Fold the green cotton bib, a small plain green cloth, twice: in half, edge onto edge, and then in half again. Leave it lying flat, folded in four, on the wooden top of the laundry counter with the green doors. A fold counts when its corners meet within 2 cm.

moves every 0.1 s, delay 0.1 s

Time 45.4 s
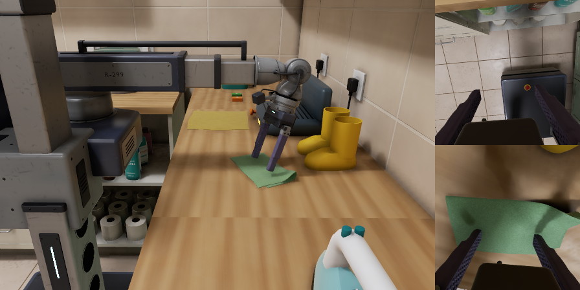C523 R527595448470594482535494407077e520537459 L328599562500600500600500499080e328537537

R505494494483499493500
R509494491483499489460
R513493488484498485460
R518493484486496482460
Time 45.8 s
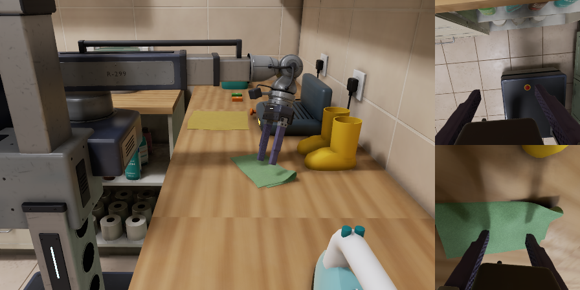C523 R530594445482591461534469411045e516537466 L328599562500600500600500499080e328537537

R521492480489494481460
R523492478492493481463
R522493479495492482500
R520495482499492484500
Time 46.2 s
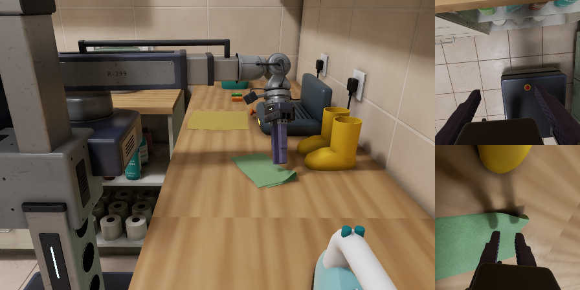C523 R539591437508587451531451419013e509537465 L328599562500600500600500499080e328537537

R516497485502493487500
R511498489502494491500
R507498493502496494500
hold
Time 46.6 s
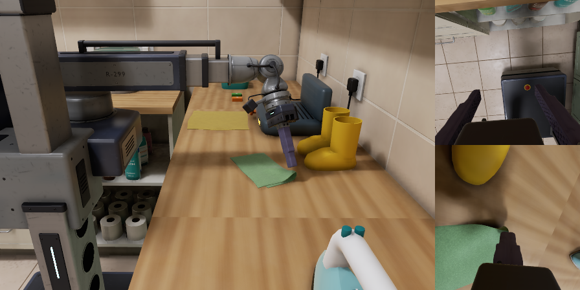C523 R544591432523586454531449420000e504537460 L328599562500600500600500499080e328537537

hold
hold
R499500500502500500500
R499502500503500501500
R500504501504500501500
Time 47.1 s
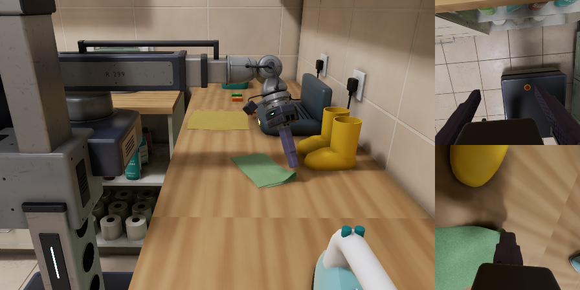C523 R544591432525586456531450419000e504537458 L328599562500600500600500499080e328537537

R501504502505500502500
R502504502505500502500
R502503501504500502500
R503503501504500501500
